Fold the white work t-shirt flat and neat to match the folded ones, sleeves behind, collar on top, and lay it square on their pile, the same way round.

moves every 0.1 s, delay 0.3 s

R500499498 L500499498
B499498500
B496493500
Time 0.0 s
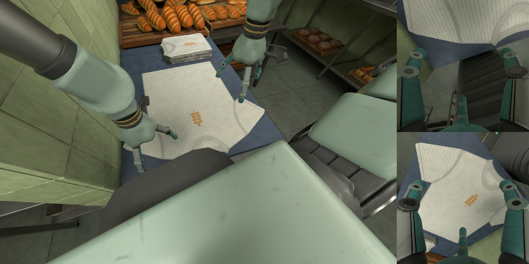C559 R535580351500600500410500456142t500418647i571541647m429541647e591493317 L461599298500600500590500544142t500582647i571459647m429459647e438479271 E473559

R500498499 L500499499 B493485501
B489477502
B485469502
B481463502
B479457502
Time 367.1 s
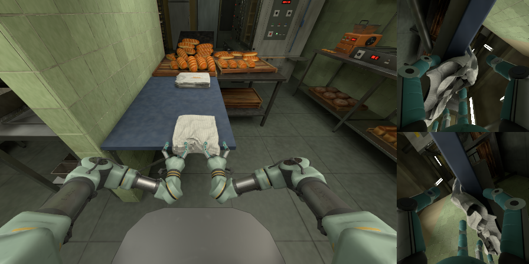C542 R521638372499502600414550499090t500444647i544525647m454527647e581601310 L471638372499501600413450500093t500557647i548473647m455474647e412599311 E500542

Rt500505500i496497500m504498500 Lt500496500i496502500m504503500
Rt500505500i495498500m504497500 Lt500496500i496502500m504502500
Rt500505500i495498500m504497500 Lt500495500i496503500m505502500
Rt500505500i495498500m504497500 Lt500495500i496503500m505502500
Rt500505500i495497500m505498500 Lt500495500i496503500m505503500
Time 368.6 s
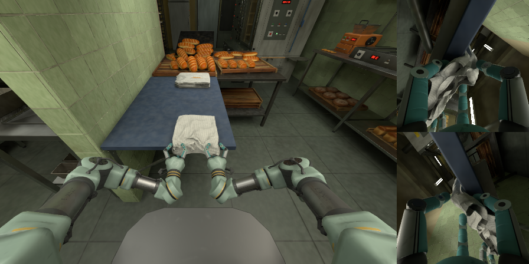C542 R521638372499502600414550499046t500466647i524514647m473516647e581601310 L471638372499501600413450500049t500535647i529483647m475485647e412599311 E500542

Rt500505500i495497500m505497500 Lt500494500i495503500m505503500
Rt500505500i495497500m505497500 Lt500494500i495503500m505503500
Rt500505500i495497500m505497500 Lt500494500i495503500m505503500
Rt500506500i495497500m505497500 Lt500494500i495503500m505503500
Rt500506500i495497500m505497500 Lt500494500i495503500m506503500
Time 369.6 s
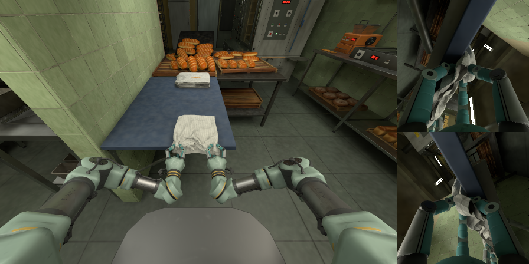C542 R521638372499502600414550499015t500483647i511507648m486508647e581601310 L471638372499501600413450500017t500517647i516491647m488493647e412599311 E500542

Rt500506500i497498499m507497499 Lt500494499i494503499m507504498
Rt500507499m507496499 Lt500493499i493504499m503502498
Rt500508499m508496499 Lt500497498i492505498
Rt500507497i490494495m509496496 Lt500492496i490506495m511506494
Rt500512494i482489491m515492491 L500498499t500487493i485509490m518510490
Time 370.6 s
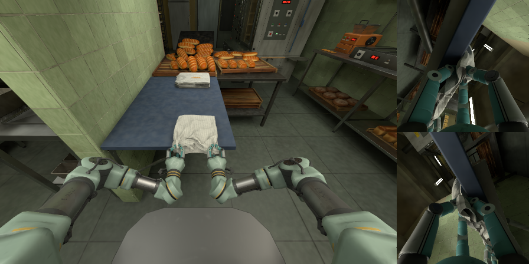C542 R521638372499502600414550499005t500490648i509506649m490505649e581601310 L471638371499501600413450500007t500511647i511493648m490495648e412599311 E500542

R500498499
L500498499
R500497499
L500497499
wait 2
R501498499 L500498499
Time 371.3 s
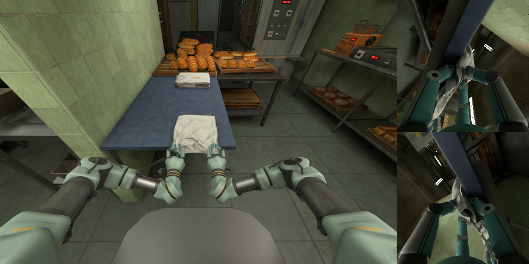C542 R521637372499502600414550499005t500490648i509506649m490505649e581601310 L471637372499501600413450500007t500511647i511493648m490495648e412599311 E500542

hold
R500497499 L500497499
hold
hold
R500498499 L500498499
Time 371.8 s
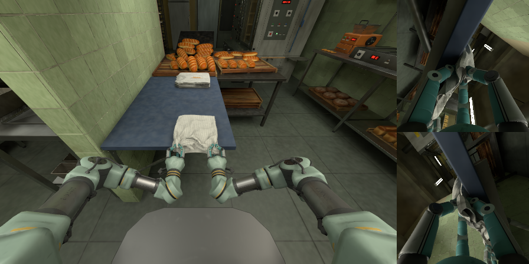C542 R521637372499502600414550499005t500490648i509506649m490505649e582600310 L471637371499501600413450500007t500511647i511493648m490495648e412599311 E500542

L500497499
hold
R500497499
L500498500
L500497500
hold
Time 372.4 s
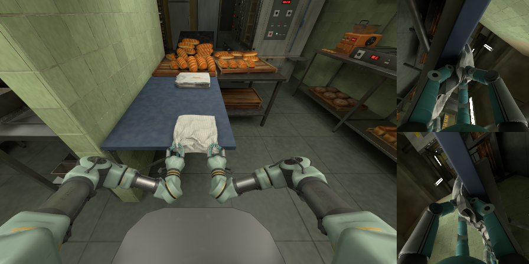C542 R521636372499502600414550499005t500490648i509506649m490505649e582600310 L471636371499501600413450500007t500511647i511493648m490495648e412598311 E500542

R501498500
L500498499
R500497499 L500497499
hold
R500498499
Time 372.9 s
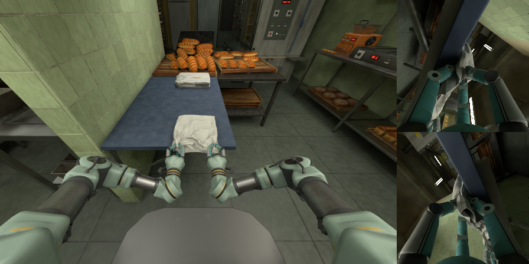C542 R521636372499502600414550499005t500490648i509506649m490505649e582600310 L471636372499501600413450500007t500511647i511493648m490495648e412598311 E500542

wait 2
R500498499 L500498499
hold
L500498500
R500498500 L500498500e503495504
Le503495504
hold
R500498499 L500498499
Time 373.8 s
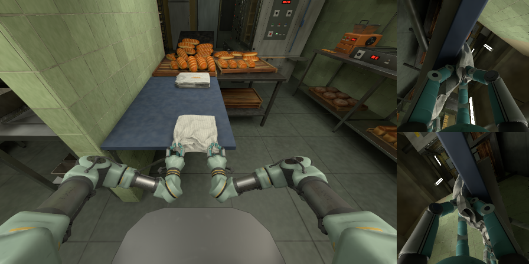C542 R521636372499502600414550499005t500490648i509506649m490505649e582600310 L471635372499501600413450500007t500511647i511493648m490495648e412597311 E500542

hold
hold
hold
hold
L500498500
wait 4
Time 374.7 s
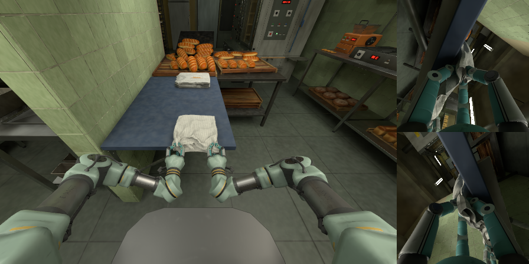C542 R521635372499502600414550499005t500490648i509506649m490505649e582600310 L471635372499501600413450500007t500511647i511493648m490495648e412597312 E500542

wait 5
R500494500498500500500 L500495500498500500500
R500490501496500500500 L500491500496500500500
R500486501495500500500 L500486501494500500500
R500485501494500500500e504483507 L501485501493500500500
R500484501493500500500e504481508 L500484501493500500500
R500483502493500500500 L500484502493500500500
R500483502493500500500 L500483502493500500500
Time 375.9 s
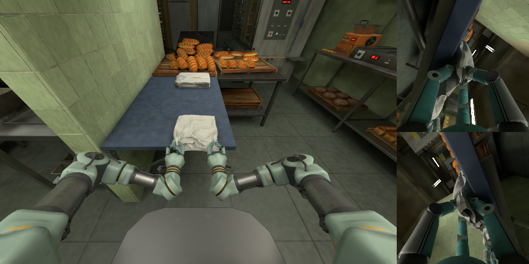C542 R521632373499507600414550496005t500490648i509506649m490505649e584596312 L471632373499507600413450503007t500511647i511493648m490495648e410593313 E500542

R500481502493500500500 L500482502492500500500
R500480503492500500500 L500481502492500500500
R500479503491500500500 L500479503491500500500
R500479504491500500500 L500479504491500500500e496473507
R500478504491500500500 L500478504491500500500
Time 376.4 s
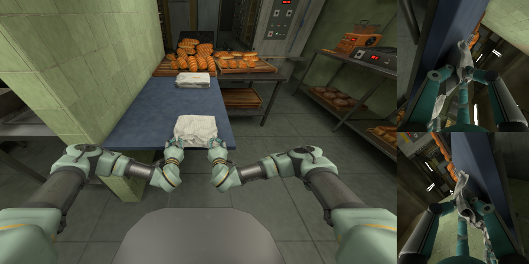C542 R521626374499517599414549491005t500490648i509506649m490505649e586589314 L471626374499517598413451508007t500511647i511493648m490495648e408586315 E500542

R500477505490500500500e502470508 L500478505490500500500
R500476506490500500500 L500477506490500500500
R500476507489500500500 L499476508489500500500
R501475508489500499500 L499476508489500500500
R501474509489500499500 L500474508489500499500
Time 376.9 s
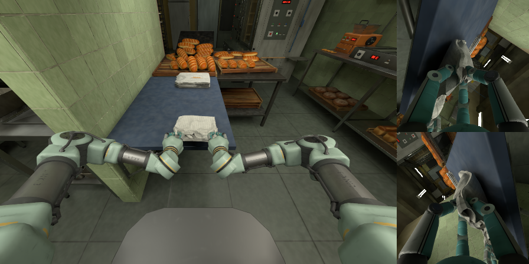C542 R521618376499532595414547484005t500490648i509506649m490505649e588579317 L471617376499532595413452515007t500511647i511493648m490495648e405575317 E500542

R501474509489501500500 L500474508489500500500
R500475508489501500500 L500474508489500500500
R500474508490500500500e497482502 L500475508489500500500e502468501
R500475507490500500500e498471502 L500476507490500500500e504469501
R501476507490500500500 L500476507490500500500e503472500
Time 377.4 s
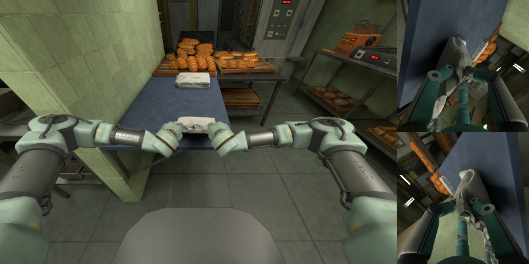C542 R521606380500549587414544475005t500491648i509506649m490505648e589562319 L471606380500549587413456524007t500511647i511493648m490495648e404558319 E500542

R500475507490500500500 L500475507490500500500
R500477507490500500500 L500476507490500500500
R499476507490500500500 L500476506490500500500
R500477506490500500500 L500477505490500500500
R499478504491500500500 L500477504491500499500
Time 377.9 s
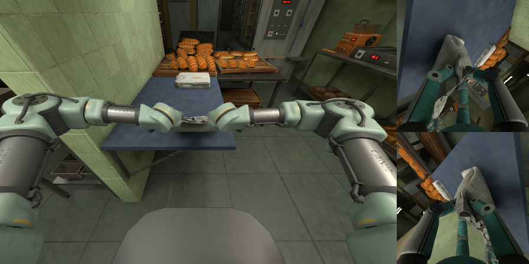C542 R521597384500562579414540469004t500491648i509506649m491505648e588551320 L470597384500562579413460531007t500511647i511493648m491496648e404546318 E500542

R500478503492500500500 L500479503492500499500
R500479501492500500500 L500480501492500500500
R501480500492500500500 L500481500492500500500
R500481500493500500500 L501480500493500500500
R500482500494500500500 L500482499494500500500
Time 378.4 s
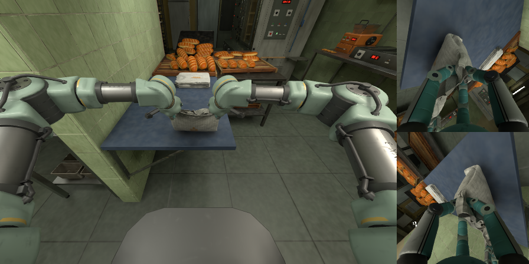C542 R521586387500574567414534463004t500491647i509506649m491505648e586540320 L471587386500574567413467537007t500511647i511493648m491496648e407536318 E500542

R500483499494500500500 L500483499494500500500
R500484499494500500500 L499484499494499500500
R500484499495500500500 L500484499494500500500
R500486499495500499500 L501485499495500500500
R500486498496500500500 L501486499496500500500
